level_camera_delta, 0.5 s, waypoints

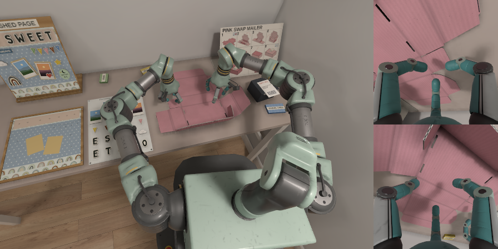R 197 726 637, -3 100 -2, -96 -4 -27, 76, tips 0 -45 147, 40 23 146, -40 23 146. L -20 773 630, 16 99 5, -95 17 -27, 38, tips 0 29 133, 23 -13 131, -22 -13 131. Base. Camera 822, 6 85 52, 100 -7 0

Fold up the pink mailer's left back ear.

R493592505502500495500t500500500i500500500m500500500 L491526501501500496506t500501500i504498502m496497502 B500500500
